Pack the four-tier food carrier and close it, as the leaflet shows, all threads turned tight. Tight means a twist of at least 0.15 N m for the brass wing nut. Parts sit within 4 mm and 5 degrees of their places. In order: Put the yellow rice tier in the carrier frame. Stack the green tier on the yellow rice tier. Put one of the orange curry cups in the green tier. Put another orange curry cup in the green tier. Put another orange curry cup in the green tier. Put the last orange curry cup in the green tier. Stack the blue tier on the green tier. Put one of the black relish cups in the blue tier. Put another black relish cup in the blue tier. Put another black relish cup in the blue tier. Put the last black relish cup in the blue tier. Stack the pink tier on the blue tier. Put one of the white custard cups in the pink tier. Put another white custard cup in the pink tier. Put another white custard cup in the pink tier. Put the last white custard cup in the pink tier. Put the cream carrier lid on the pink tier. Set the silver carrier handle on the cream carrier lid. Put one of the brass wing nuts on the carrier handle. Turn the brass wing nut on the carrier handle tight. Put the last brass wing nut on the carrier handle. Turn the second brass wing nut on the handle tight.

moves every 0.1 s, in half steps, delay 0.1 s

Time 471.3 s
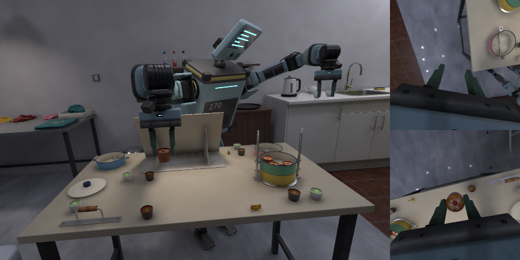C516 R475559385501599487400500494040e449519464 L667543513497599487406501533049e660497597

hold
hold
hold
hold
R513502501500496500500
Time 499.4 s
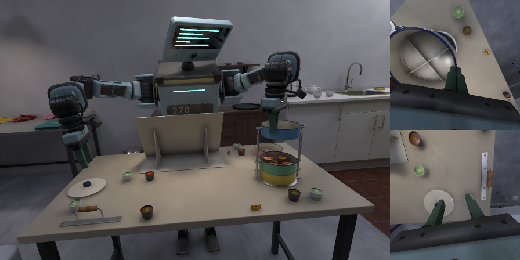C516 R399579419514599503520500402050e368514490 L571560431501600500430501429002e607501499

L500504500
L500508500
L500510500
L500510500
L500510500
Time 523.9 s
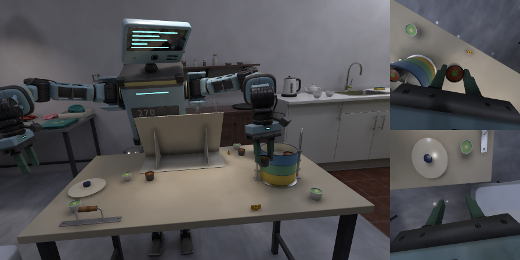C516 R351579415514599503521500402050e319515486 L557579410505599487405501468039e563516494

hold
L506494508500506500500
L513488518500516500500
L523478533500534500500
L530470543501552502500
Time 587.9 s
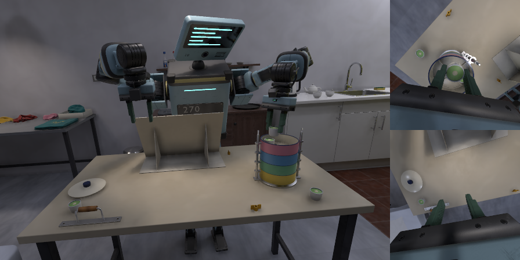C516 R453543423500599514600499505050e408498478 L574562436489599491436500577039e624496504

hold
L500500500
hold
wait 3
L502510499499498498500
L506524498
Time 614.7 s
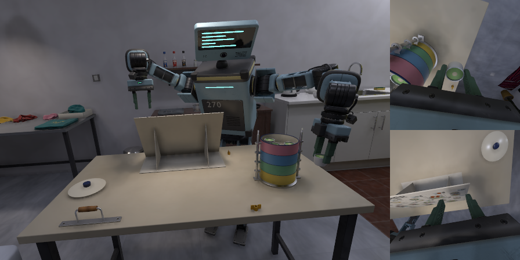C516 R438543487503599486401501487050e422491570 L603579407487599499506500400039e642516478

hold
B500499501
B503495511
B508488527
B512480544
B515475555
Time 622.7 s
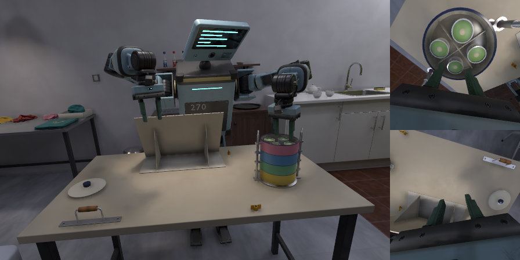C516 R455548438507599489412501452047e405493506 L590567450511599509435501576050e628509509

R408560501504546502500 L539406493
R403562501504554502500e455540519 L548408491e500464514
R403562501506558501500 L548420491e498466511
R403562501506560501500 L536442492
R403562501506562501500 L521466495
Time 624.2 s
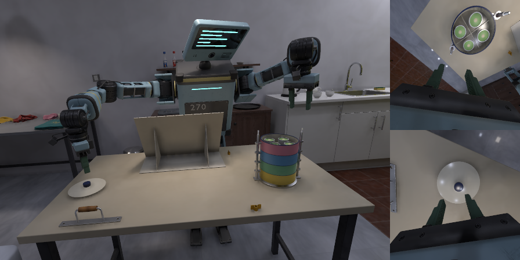C516 R382597439501600501442500582047e387523513 L602543448511599509435500576050e628500513

R487508499
hold
hold
hold
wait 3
R499510503
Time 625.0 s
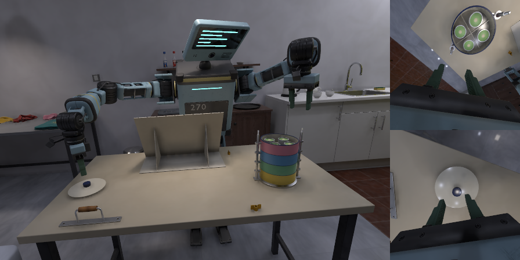C516 R380598439501600501444500583047e387523513 L602543448511599509435500576050e628500513

R499522503
R499542506498502501500
R500554507
R499554506
R501544502
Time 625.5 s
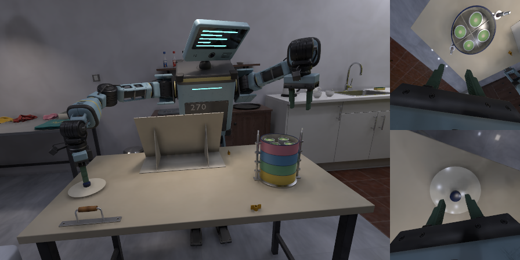C516 R380609440501600500445501583047e387528513 L602543448511599509435500576050e628500513

R500530500
R500520500
hold
R500502500
hold
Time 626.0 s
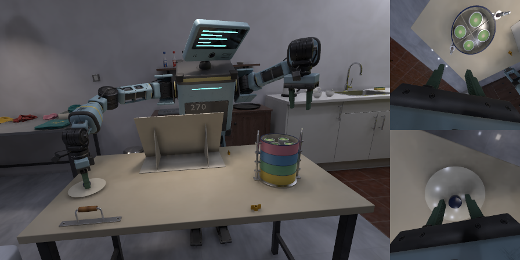C516 R380614441501600500445501583047e388530512 L602543448511599509435500576050e628500513

hold
R500500500500500500476
hold
hold
hold
hold
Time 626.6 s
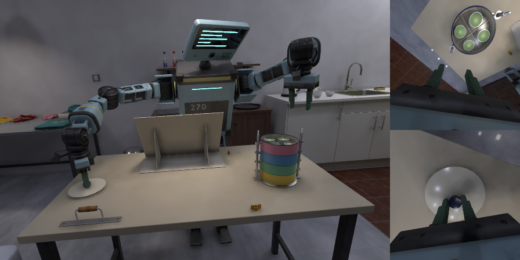C516 R380614440501600500445501583029e388530512 L602543448511599509435500576050e628500513

hold
R500490500500500500490
R500474500
R500450500
R500430500
R500410500e492456513
R501400502
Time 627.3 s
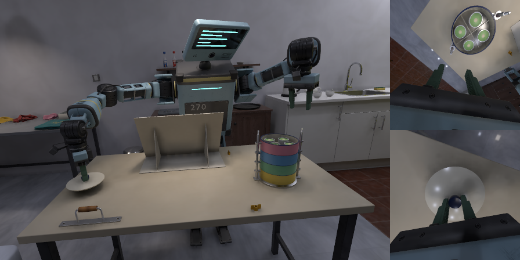C516 R380601440501600500444501583029e386523515 L602543448511599509435500576050e628500513

R501406502
R498422501
R500446500
R500468500
R500486500
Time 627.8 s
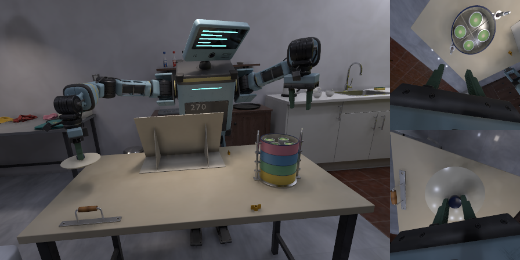C516 R380580441501600500444501583029e385517517 L602543448511599509435500576050e628500513

hold
hold
hold
B500502507
B500504521
B500506535
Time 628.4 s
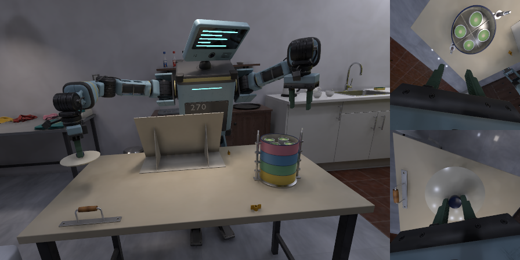C516 R382580439501600500443501582029e387516514 L604543450511599510434500575050e631500516

B500509548
B500511558
R503498501 B500512566
B500512570
B500513571
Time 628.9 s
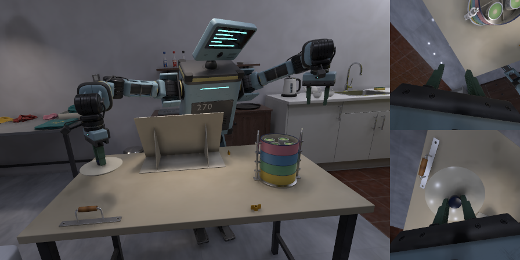C516 R422579415501600500427501568029e412516487 L636543472509599512419500559050e649500545

B500513569
B500512565
B500510557
B500508547
B500506534
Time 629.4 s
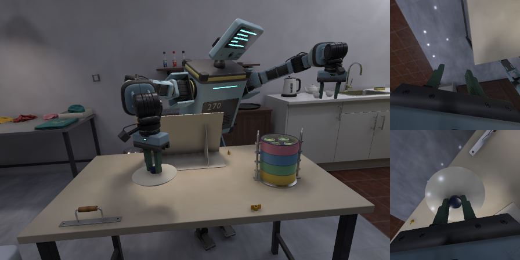C516 R472579398501600500413500549029e443516467 L666543506506599513407500538050e660500578

B500504520
hold
hold
hold
hold
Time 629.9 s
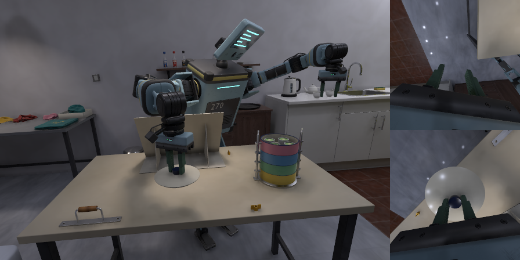C516 R482579396501600500410501544029e448516465 L671543514505599514406500533050e661500583

hold
R505484504
R513468508500496500500
R538452520500492500500
R563442534500490500500
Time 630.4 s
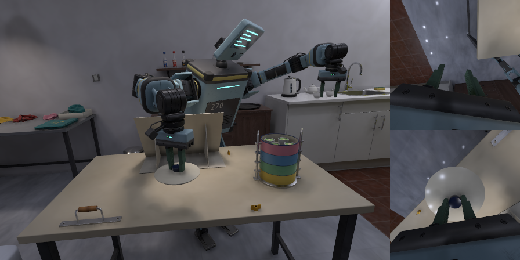C516 R484575398501600500409501542029e448514465 L671543514505599514406500533050e661500583

R584440544500486500500
R596444550500484500500
R603450553500482500500e534464496
R604454555500482500500
R605458556500480500500
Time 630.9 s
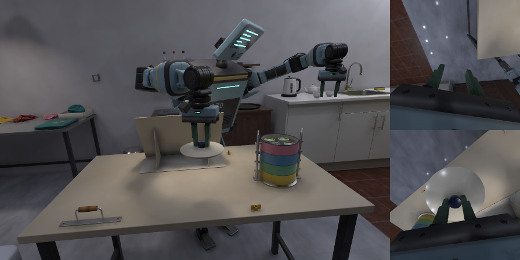C516 R509560411501600500404501529029e455505465 L671543514505599514406500533050e661500583

R606460558500480500500
R608466557500480500500
R608470557502482499500
R608476557502482499500e575474496
R608480557499482498500e576474501
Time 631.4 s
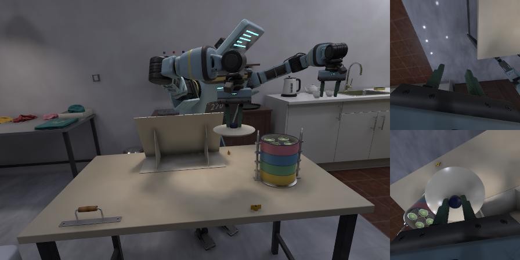C516 R539550427501600500401501511029e473499463 L671543514505599514406500533050e661500583

R599492551499486498500e572484501
R581508543500490500500
R553520527500494500500
R525524512499496498500
R508514504
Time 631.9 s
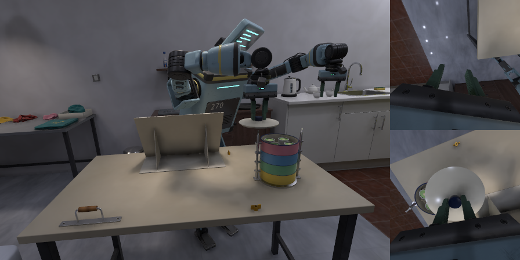C516 R560551438501600500400501500029e487498463 L671543514505599514406500533050e661500583

hold
hold
hold
R499500498
hold
hold
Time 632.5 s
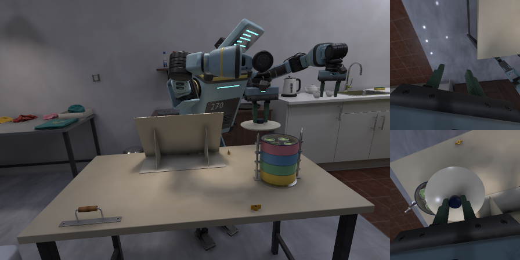C516 R561553438501600499400501500029e486498463 L671543514505599514406500533050e661500583

hold
R512500504
R528502509
R552506515
R570508520
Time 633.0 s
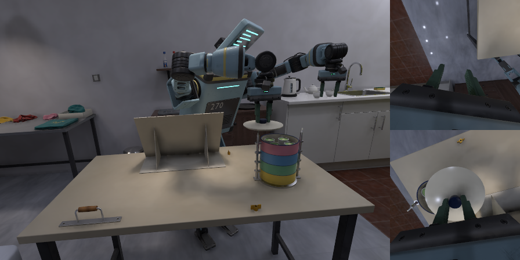C516 R567553440501600500400501500029e492498463 L671543514505599514406500533050e661500583

R578508521501500502500
R574510522
R549526515
R521544505501500497500
R503550501
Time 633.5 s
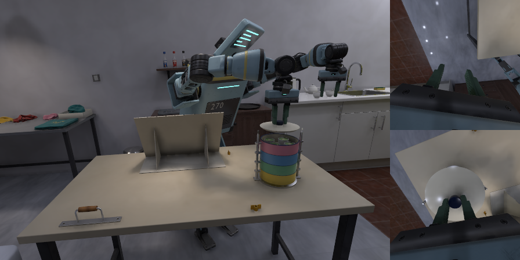C516 R582560445501600500400501500029e507502465 L671543514505599514406500533050e661500583

R500548500
R500534500
R500522500
R500516500
R500514500
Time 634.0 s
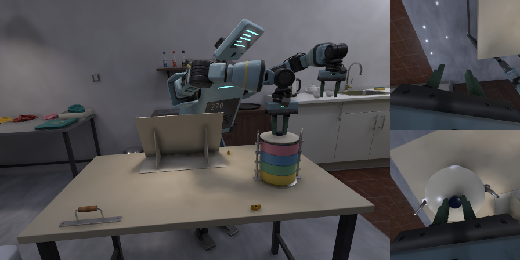C516 R582569445501600501400501500029e507506464 L671543514505599514406500533050e661500583

R500508500
hold
hold
R500500500500500500540
R500500500500500500540
R500500500500500500540e499492503
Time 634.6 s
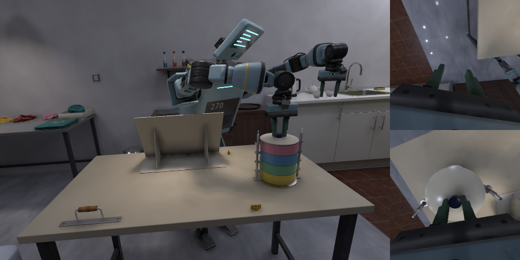C516 R582570445501600501400501500041e507507464 L671543514505599514406500533050e661500583

R500500500500500500540
R500500500500500500540
R500498500500500500527
hold
hold
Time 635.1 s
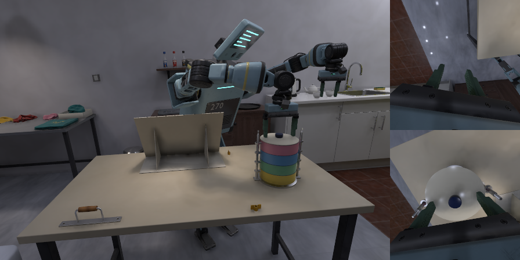C516 R582570445501600501400501500104e507506464 L671543514505599514406500533050e661500583

hold
hold
R500490500
R500476500
R498462501
R494458499
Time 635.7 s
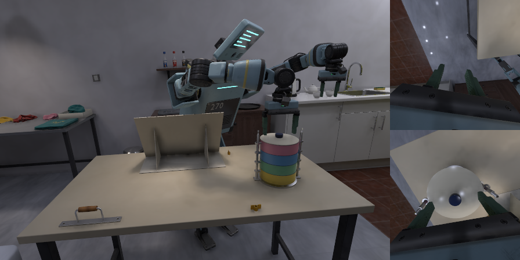C516 R582565445501600501400501500104e507504465 L671543514505599514406500533050e661500583

R475462493
R454474486
R427486480
R411494474
R411502474
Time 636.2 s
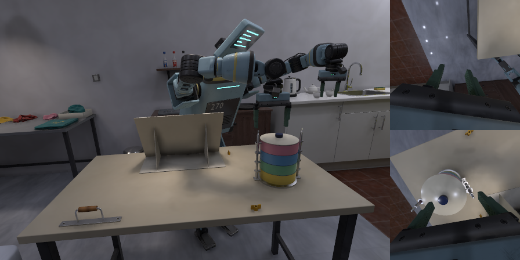C516 R567559440501600500400501500104e492501462 L671543514505599514406500533050e661500583

R424504478
R448502485
R469502490
R486502497
hold
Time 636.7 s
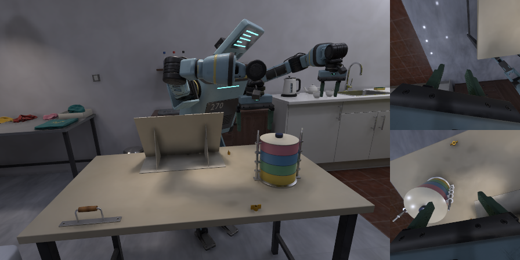C516 R554560437502600500400502500104e480502461 L671543514505599514406500533050e661500583

R500498500
hold
R500500500
hold
B499499500
B497495500
